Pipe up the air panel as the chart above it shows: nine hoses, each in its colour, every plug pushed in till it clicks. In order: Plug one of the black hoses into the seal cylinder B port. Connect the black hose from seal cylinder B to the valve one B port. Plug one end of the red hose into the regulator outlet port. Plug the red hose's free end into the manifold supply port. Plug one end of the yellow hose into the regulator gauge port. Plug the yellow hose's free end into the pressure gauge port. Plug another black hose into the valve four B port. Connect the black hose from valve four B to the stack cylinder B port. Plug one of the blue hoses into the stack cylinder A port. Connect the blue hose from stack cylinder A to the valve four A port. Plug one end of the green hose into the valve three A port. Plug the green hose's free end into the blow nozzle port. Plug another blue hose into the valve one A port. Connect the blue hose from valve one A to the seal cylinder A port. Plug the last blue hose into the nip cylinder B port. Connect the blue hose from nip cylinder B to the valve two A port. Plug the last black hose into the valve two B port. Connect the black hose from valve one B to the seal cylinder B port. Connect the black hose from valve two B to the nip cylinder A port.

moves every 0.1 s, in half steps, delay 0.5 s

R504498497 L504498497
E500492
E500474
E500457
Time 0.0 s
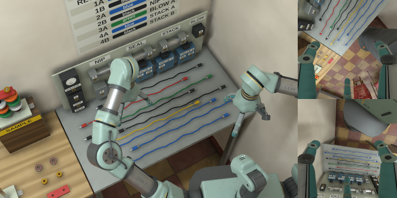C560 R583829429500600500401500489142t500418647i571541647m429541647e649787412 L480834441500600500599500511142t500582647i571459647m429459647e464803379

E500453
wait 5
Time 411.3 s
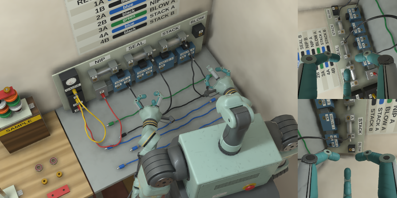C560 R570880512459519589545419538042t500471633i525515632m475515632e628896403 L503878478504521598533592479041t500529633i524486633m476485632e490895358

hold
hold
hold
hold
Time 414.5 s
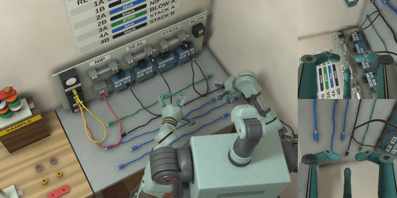C560 R587910505481591536485461591042t500471633i525515632m475515632e633882429 L528877479522521595529592473041t500529633i524486633m476485632e493895363

R481536510481480484500
R488524505487486489500
R496512502
R500504500496496498500
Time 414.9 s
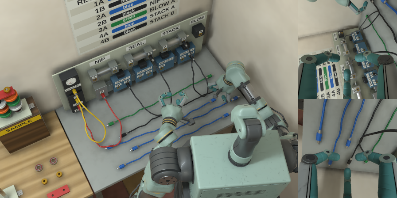C560 R584918508489598518468480593042t500471633i525515632m475515632e624875440 L528877479522521595529592473041t500529633i524486633m476485632e493895363

hold
hold
hold
hold
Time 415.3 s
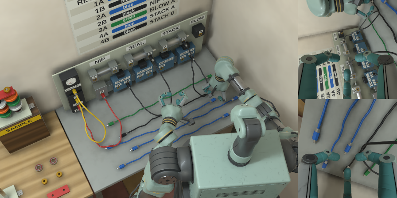C560 R580926510499600501453498588042t500471633i525515632m475515632e614866447 L528877479522521595529592473041t500529633i524486633m476485632e493895363

R498506496 L508486501504504496500t500494500i495503500m504503501
R496518498502498500500 L518472505507508493500
R494536498502496500500 L535448511513516487500i496502500m504503500
R492548499502494500500 L549430518518522481500t500499499i498501499m502501499
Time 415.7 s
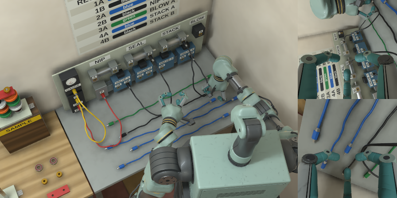C560 R579927510500600500452500588042t500471633i525515632m475515632e613865449 L528877479522521595529592473041t500529633i524486633m476485632e493895363

R492552499 L556428523522526480500t500496497i494503496m506503496
R494548499500496500500 L556438525522526480500t500501499i498501499m503501499
R496534498 L544462522517520485500t500498498i494503497m506504497
R498522496t500505500i497498501m503498501 L531482515511514491500t500502502i503499502m498499502
R500510494t500512500i490494501m510494501 L517496507
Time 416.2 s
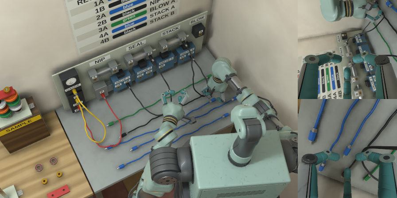C560 R579930510500600500451500587042t500471633i525515632m475515632e612865448 L531874480526517595531592475031t500523633i520488633m479488633e491895365

R503502492t500512500i490494500m510494500
R505500492t500510500i489494500m511493500 Lm498499501
R507500491t500508500i490494500
R507502491t500495499i501500499
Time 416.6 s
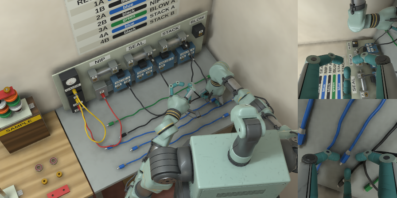C560 R577938511500600500449500586042t500471633i525515632m475515632e608863449 L539864484540503592538591481025t500522631i517490631m483490631e488894374

R509504489t500499498i498498498m502498498
R509506489t500504496i493494495m508495495
R507504489t500510495i488492492m511493492
Rt500511495i486491491m513492491
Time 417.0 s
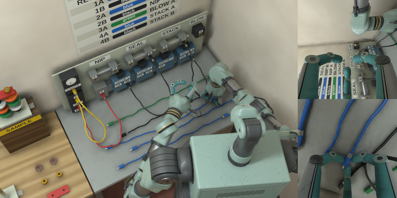C560 R577940510500600500449500586019t500483633i516510633m486509633e608864449 L541863485543500590539590481029t500523633i519489632m481489632e487894375

hold
hold
Ri491492493
hold
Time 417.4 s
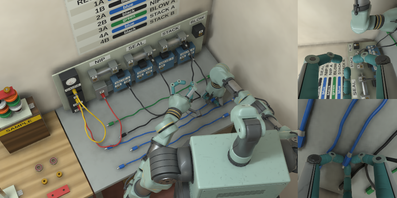C560 R578940510500600500449500586016t500482632i514509632m488507632e609865448 L541863485543501590539590481029t500523633i520489632m481489633e487894376

hold
R504492494
R507482493
R509466491
R509448491502498500500t500507496i495494496m506494495
R509428493504496502500
R508410495506494502500
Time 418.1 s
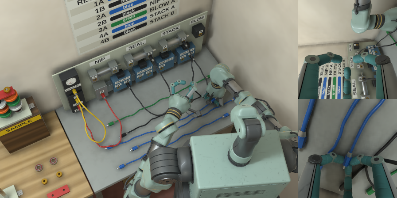C560 R578940509500600500449500586011t500484631i509508631m491507631e610865448 L541863485543501590539590481029t500523633i520489632m481489633e487894376

R504396500507492507500
R500388504509488507500t500508496i494494496m507494495
R493382509511486509500t500509495i493493495m508493494e523486514
R489378515515482511500t500510494i492492493m509492493e518480520
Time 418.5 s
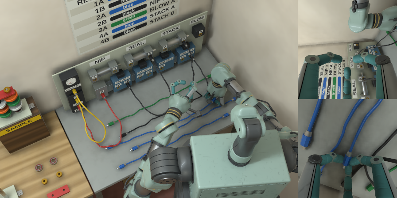C560 R579937508500600500449500586011t500483633i509508630m492507631e612867447 L541863485543501590539590481029t500523633i520489632m481489633e487894376

R487376517517482513500t500511494i491492493m510492492
R487376517517480513500t500509495i493493494m508493494
R487374517517480513500t500508496i495494496m506494496
R487376515517480513500
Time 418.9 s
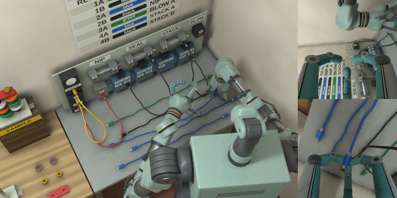C560 R580922508497600504445495584011t500483633i509508631m492507631e617869445 L541863485543501590539590481029t500523633i520489632m481489633e487894376

R487378515517480513500t500508495m506494495
R483384515517482515500
R473400512514482519500
R463420509514482525500e487484511
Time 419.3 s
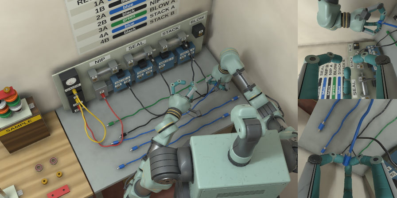C560 R577903512490599512438484577010t500483633i508508631m492507631e620866448 L541863485543501590539590481029t500523633i520489632m481489633e487894376

R448450502513482531500
R436474499513482537500
R424498494510484543500
R420512493510484545500
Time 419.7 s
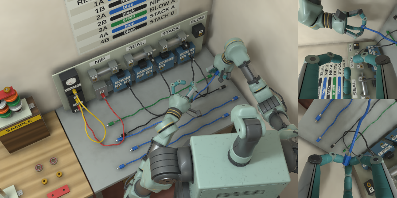C560 R575884515481596520432472568011t500482633i509508631m492507631e622860453 L541863485543501590539590481029t500523633i520489632m481489633e487894376

R424516494508486543500
R434516495509488539500
R450510494506490529500e470526473
R464508493504492522500
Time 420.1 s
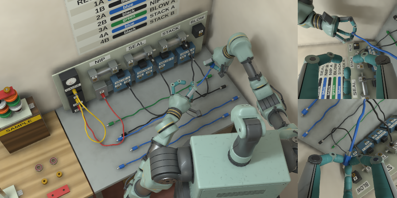C560 R567873516464590525431457558011t500482633i509508631m492507631e620859453 L542863485543501590539590481029t500523633i520489632m481489633e487894376

R480502494
hold
hold
hold
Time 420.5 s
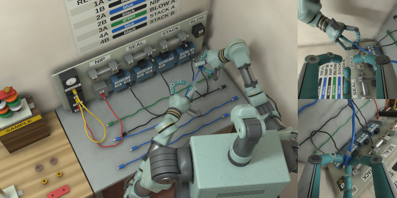C560 R554875516442578525439439550011t500482633i509508631m492507631e615866448 L541863485543501590539590481029t500523633i520489632m481489633e487894376

L503506506500500494500
L505518516499498488500
L509536535496498480500
L512550551494496475500
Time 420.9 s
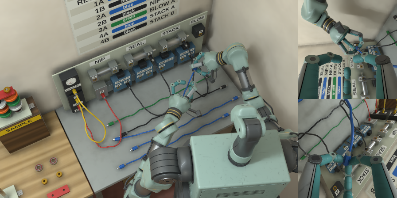C560 R549877515434571524443432547011t500482633i509508631m492507631e612869445 L541863485543501590539590481029t500523633i520489632m481489633e487894376

L516554568494498473500
L520550578496498478500
L523534580497498484500
L526520574
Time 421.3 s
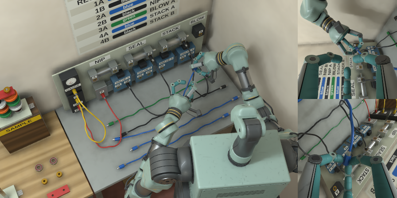C560 R549877515434571524444432547011t500482633i509508631m492507631e612869445 L542865486542499591542589481029t500523633i520489632m481489633e488894376

R500496498 L525506562
L522500550
L517496534
L510496521
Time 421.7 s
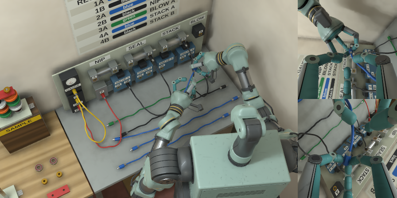C560 R549877515434571524444432547011t500482633i509508631m492507631e612869445 L544874497541496591554582479029t500523633i520489632m481489633e493895380

L505496508
Ri494495495m505493495
hold
Lt500495500i496502500m504502500
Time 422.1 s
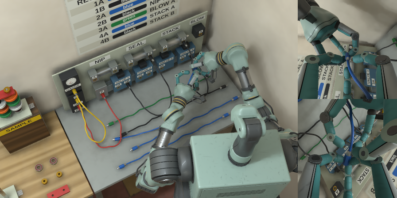C560 R549877515434571524444432547011t500482633i509508631m492507631e612869445 L548876508540496591556580479029t500523633i520489632m481489633e498895389

Lt500494500
Li496502500m504503500
Lt500496500i496502500m504503500
Lt500496500i496502500m504503500
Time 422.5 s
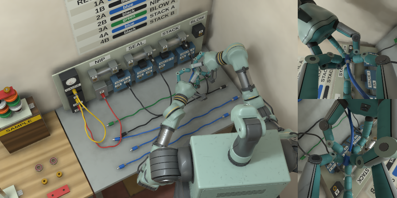C560 R549877515434571524444432547011t500482633i509508631m492507631e612869445 L549875510540496591556580479029t500523633i520489632m481489633e500894392

Li496502500m505502500
Lt500496500i496502500m505502500
Lt500496500i496502500m505502500
Lt500495500i496502500m504503500
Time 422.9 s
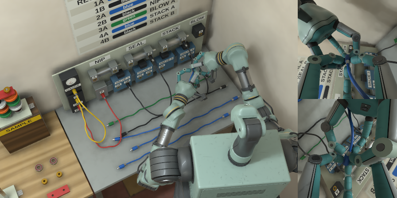C560 R549877515434571524444432547010t500482633i508508631m492507631e612869445 L549875510540496591556580479020t500517633i516491632m484491633e500894392

Lt500501500i496503500m500500499
Lt500499499i499501499m501501499
Lt500493495i492505494m509506493
Lt500487491i486508487m517510486
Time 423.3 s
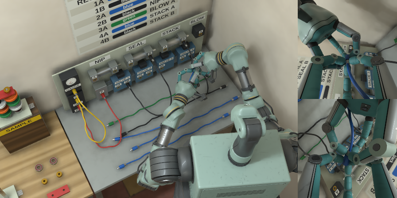C560 R549877515434571524444432547010t500482633i508508631m492507631e612869445 L549875510540496591556580479010t500513633i511493633m489494633e500894392

hold
Lt500488491i485508487
hold
hold
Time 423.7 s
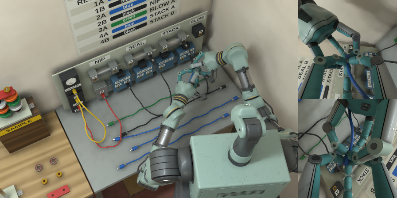C560 R549877515434571524444432547011t500482633i508508631m492507631e612869445 L549875510540496591556580479007t500512633i509495633m490494633e500894392

Rt500504498i498497498m503496498
Rt500499500i499500500m501500500
Rt500498500i501501500m499501500
Rt500498500i502501500m498501500
Rt500497500i504502500m496502500
Rt500493499i510504500m489505500
Rt500489499i514506501m483508500
Rt500493499i512504501m486506500
Rt500497500m492503501
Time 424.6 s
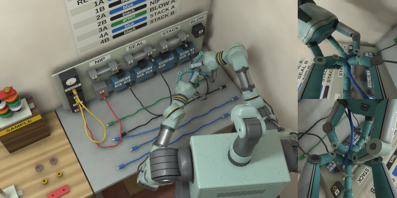C560 R549877515434571524444432547013t500481633i509509631m491508632e612869445 L549875510540496591556580479006t500511633i509495632m491494633e500894392

Rt500501500m498500501
hold
hold
R502496496
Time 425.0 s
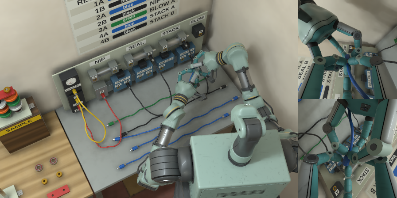C560 R549877515434571524444432547029t500474633i517512631m482512632e612869445 L549875510540496591556580479006t500511633i509495632m491494633e500894392

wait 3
R504492496
R510486495
R521476490
R531466485500502500500
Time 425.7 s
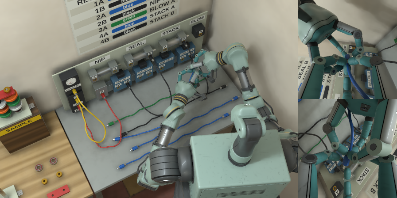C560 R549877515434571524444432547041t500471633i524514632m475515633e612869445 L549875510540496591556580479006t500511633i509495632m491494633e500894392

R544466478500506500500 L500496498498502502500
R557476467502512500500 L494494496494504503500
R564498455502520500500e545540462 L486492495486508505500
R569526444502528500500i501500501e542562433 L477488490477512508500
R567552437502538502500 L467486489469518511500
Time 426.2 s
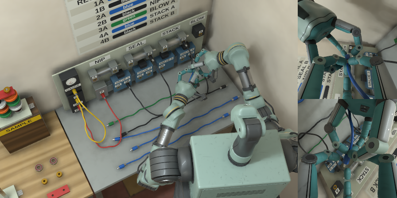C560 R550875515434571524444432547041t500471633i524514632m475515633e613869445 L549875510540496591556580479006t500511633i509495632m491494633e500894392

R568572433504544502500 L461484487465522513500
R566580435506550504500 L459484487460520517500
R565576439508550505500 L463488487462514519500t500486490i483510485m518511484
R563566445509550507500 L471490490466502523500t500485489i482511483m520512482
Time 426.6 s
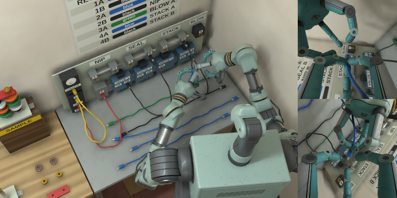C560 R558872511436571528446432550041t500471633i524514632m475515633e620871443 L548875510542499591555580476006t500511633i509495632m491494633e497893393

R562554453513548509500e485554362 L483494491472490528500i482510484m519511483
R562548457515548511500e481544362 L492496495477480532500t500487490i484509486m517510485
R563544461517548515500 L498498498483472535500t500488491i485509487m516510486
R568546459519546518500 L500500500485466537500t500487490i484509486m517511485
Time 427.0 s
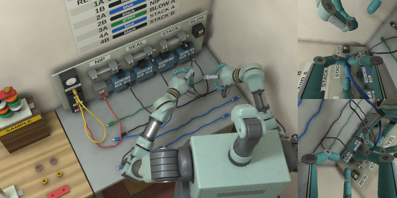C560 R569881501443570543459430559042t500471633i525515633m475514633e625884426 L543874508550518585546577456006t500511633i509495632m491494633e481887400

R570548458520542522500 L502500500487464537500t500487491i485509487m516510486
R570548458520538522500 L500502502489464535500
R568546459518532524500 L498504506493464534500t500486490i483510485m518511484
R555538464516524519500 L495508512502464528500t500484488i481511483m520512482e569508518
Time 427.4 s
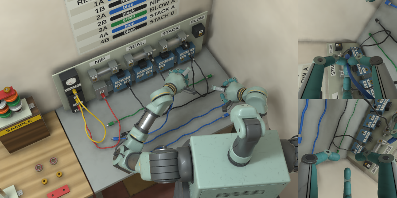C560 R579891494454564561480425563042t500471633i525515633m475514633e624894403 L539874507545539581536574444005t500511633i509495632m491494633e477882407

R543528471513518515500 L492514519512464521500t500487491i485509487m516510486e552508506
R528518482509512511500 L488518525523464516500e530510497
L485522531531464511500m517510486e521510490
R504502494 L483524535537466509500
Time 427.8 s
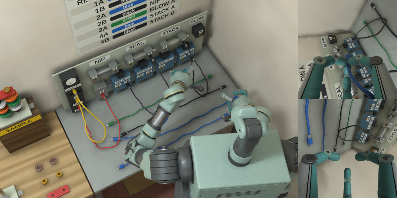C560 R590899488464553577503418557042t500471633i525515633m475514633e624898380 L538875507521552583532577444005t500511633i509495632m491494633e490884413

L483524539540466507500
L483526539542468507500
L485524539542468505500
L483524539542468505500
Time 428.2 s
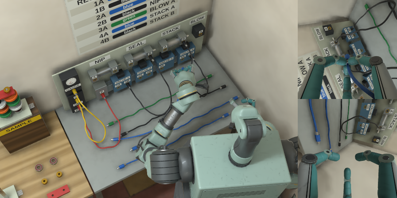C560 R598904484469543585517415550042t500471633i525515633m475514633e626897366 L536877510497550587531583454005t500511633i509495633m491494633e499885415

L483522541540468505500
L480520545536472507500
L478516548530478506500e539476543
L473510554522484504500e526468550
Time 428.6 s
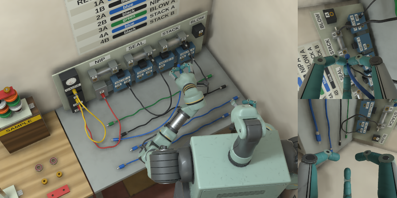C560 R599905483469542585519415549042t500471633i525515633m475514633e626897365 L533881517477531592534591478005t500511633i509495633m491494633e502886413

L469502556e514466553
L470498552506494500500e506468547
L475498540
L484498527
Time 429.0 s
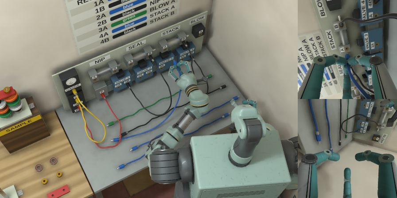C560 R599905483469542585519415549042t500471633i525515633m475514633e626897365 L530885524460510591533594504005t500511633i509495633m491494633e510886415

hold
L496496504
hold
hold
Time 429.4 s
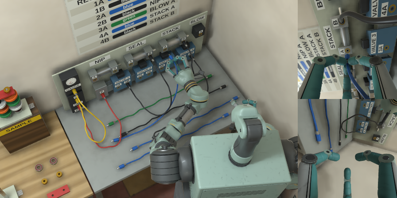C560 R599905483469542585519415549042t500471633i525515633m475514633e626897365 L525886533454500589530594516005t500511633i509495633m491494633e513881422

hold
hold
R498498500
L498496496
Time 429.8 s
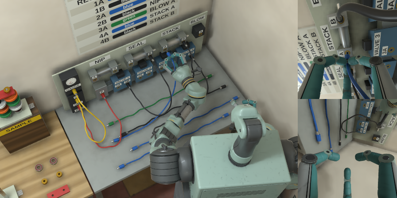C560 R599905483469542585519415549042t500471633i525515633m475514633e626897365 L523886536453500588530594516005t500511633i509495633m491494633e513879425

hold
hold
L498498498
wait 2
L498496500
L496496502
L494496505498500498500
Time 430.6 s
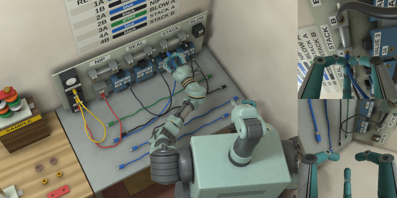C560 R599905483469542585519415549042t500471633i525515633m475514633e626897365 L523886536453500588530594516005t500511633i509495633m491494633e513879425

L491496509
L491496511
L491498511
L493498509
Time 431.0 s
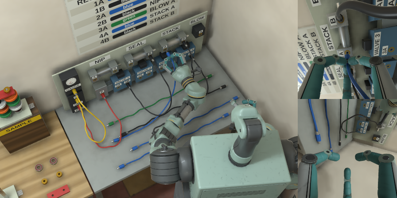C560 R599905483469542585519415549042t500471633i525515633m475514633e626897365 L523886536453500588530594516005t500511633i509495633m491494633e513879425

L495498508
L496496504
L496496504t500486489i483510484m518512483
Lt500484488i481511482m520513481
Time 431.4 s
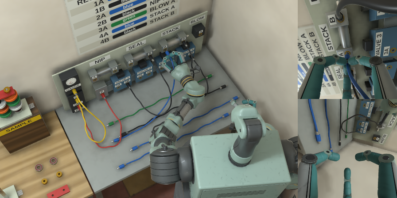C560 R599905483469542585519415549042t500471633i525515633m475514633e626897365 L522886538453501588531594516005t500511633i509495633m491494633e513878426

Lt500483487i479512480m522514479
Lt500483486
hold
hold
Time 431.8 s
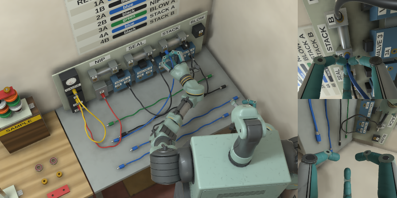C560 R599905483469542585519415549042t500471633i525515633m475514633e626897365 L521886539453501588531594515005t500511633i509495633m491494633e513878427

L494496505
L491496509
L487494515
L484494519
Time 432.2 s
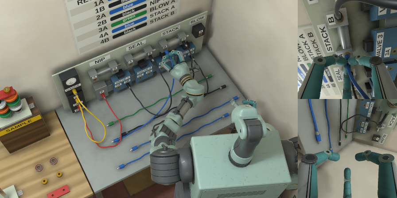C560 R599905483469542585519415549042t500471633i525515633m475514633e626897365 L521886539453501588531594515005t500511633i509495633m491494633e513877427

L482492521
L478492524
L478492528500500500500
L478492526
L478492522500500500500
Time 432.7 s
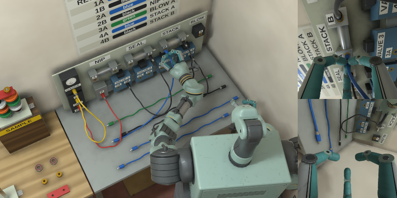C560 R599905483469542585519415549042t500471633i525515633m475514633e626897365 L521886540453501588531594515005t500511633i509494633m491494633e513877428

hold
hold
hold
L489496509
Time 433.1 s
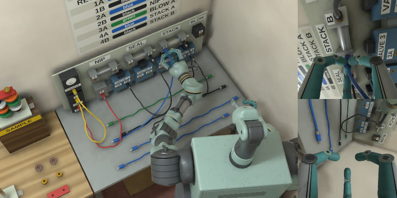C560 R599905483469542585519415549042t500471633i525515633m475514633e626897366 L520886542454501589531594515006t500511633i509494632m491494633e513876430

L498498498
L500498494
Lt500483487i480512481m522513480
Lt500491492i487507488m514509487
L498498496t500505499i503498497m498499496
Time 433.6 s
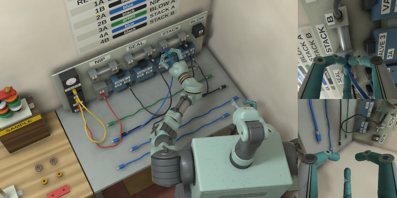C560 R599905483469542585519415549042t500471633i525515633m475514633e626897366 L520886542454502589531594514006t500511632i509495632m491494633e512875430

Lt500516500i514492500m486492499
Lt500519502i517490501m483491500
Lt500515502m484491502
Lt500505500i507496501m493496501
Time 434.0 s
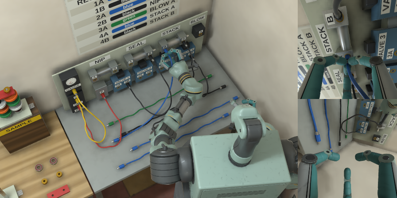C560 R598905484469542585519415549042t500471633i525515633m475514633e625897366 L520886542453501588531594515005t500511633i509495632m491494633e513876429

Li502499500
Lt500499499
hold
hold
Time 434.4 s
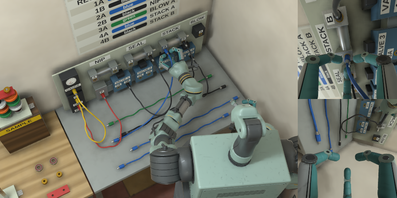C560 R599905484469542585519415549042t500471633i525515633m475514633e626897365 L520886542453501588531594515034t500527634i521488632m479488632e513877429

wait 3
L500498496
L503498492
L505498486
L510496477
L515494465
L522490450e497522470
L530486434500502500500
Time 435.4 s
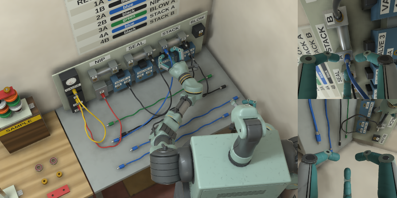C560 R599905483469542585519415549042t500471633i525515633m475514633e626897365 L520886541453501588531594515042t500529633i525485633m475485632e513877428

L535484421498506500500
L536482411494512498500
L532480404490518497500
L528480402488524495500e452536430
